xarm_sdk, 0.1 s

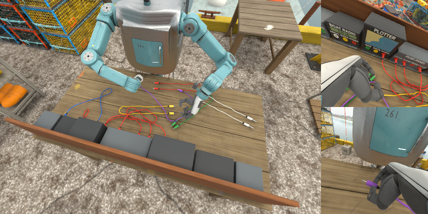R 292 -61 909, -14 -43 -89, -95 30 0, 1, tips 18 34 106, 19 57 107, 6 45 63. L 455 279 982, -1 -82 -57, -74 -38 56, 14, tips 17 -26 107, 17 -67 108, 7 -43 74. Base. Camera 861 298 1672, -49 -16 -86, -26 96 -3
right.set_servo_cartesian([291.7, -61.1, 908.5, 179.8, -26.9, -107.2])
right.set_gripper_position(13)
right.move_thumb(17.7, 34.2, 106.1)
right.move_index(18.5, 56.7, 107.4)
right.move_middle(6.4, 44.7, 62.8)
left.set_servo_cartesian([454.6, 278.6, 982.2, 135.5, -37.2, -32.0])
left.set_gripper_position(126)
left.move_thumb(17.0, -26.0, 106.7)
left.move_index(17.4, -67.4, 107.8)
left.move_middle(6.5, -43.2, 74.1)
base.move(0.0, 0.0, 0.0)

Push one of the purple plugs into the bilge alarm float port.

right.set_servo_cartesian([291.7, -59.4, 908.7, 179.9, -27.0, -107.2])
right.set_gripper_position(0)
right.move_thumb(19.0, 45.7, 100.2)
right.move_index(20.5, 46.7, 101.5)
right.move_middle(6.5, 44.5, 63.0)
left.set_servo_cartesian([454.7, 280.5, 981.6, 135.3, -37.3, -32.0])
left.set_gripper_position(128)
left.move_thumb(17.1, -26.0, 106.8)
left.move_middle(6.5, -43.2, 74.2)
base.move(-0.1, -12.1, 0.0)
